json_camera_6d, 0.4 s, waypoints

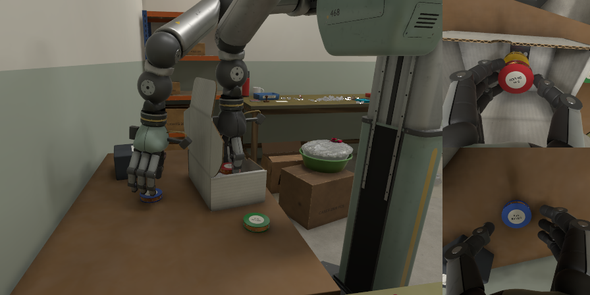R -176 81 701, -12 94 33, -18 30 -94, 69, tips 0 -44 145, 23 43 146, 0 43 147, -23 43 146. L 25 45 736, 0 95 31, 32 29 -90, 51, tips 0 35 145, 23 -25 146, 0 -34 147, -23 -27 146. Base. Camera 340, 1 -95 -30
{"right": {"position": [-0.176, 0.081, 0.701], "rotation": [0.977, 0.169, -0.132, -0.179, 0.302, -0.936], "gripper": 0.069, "thumb": [0.000, -0.044, 0.145], "index": [0.023, 0.043, 0.146], "middle": [0.000, 0.043, 0.147], "ring": [-0.023, 0.043, 0.146]}, "left": {"position": [0.025, 0.045, 0.736], "rotation": [0.946, -0.100, 0.309, 0.325, 0.293, -0.899], "gripper": 0.051, "thumb": [0.000, 0.035, 0.145], "index": [0.023, -0.025, 0.146], "middle": [0.000, -0.034, 0.147], "ring": [-0.023, -0.027, 0.146]}, "base": [0.000, 0.000, 0.000]}

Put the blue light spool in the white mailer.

{"right": {"position": [-0.176, 0.109, 0.709], "rotation": [0.976, 0.173, -0.130, -0.178, 0.299, -0.937], "gripper": 0.070, "thumb": [0.000, -0.045, 0.145], "index": [0.023, 0.044, 0.146], "middle": [0.000, 0.043, 0.147], "ring": [-0.023, 0.043, 0.146]}, "left": {"position": [0.024, 0.073, 0.745], "rotation": [0.946, -0.096, 0.310, 0.325, 0.294, -0.899], "gripper": 0.036, "thumb": [0.000, 0.024, 0.143], "index": [0.023, -0.024, 0.146], "middle": [0.000, -0.022, 0.145], "ring": [-0.023, -0.023, 0.145]}, "base": [0.000, 0.000, 0.000]}
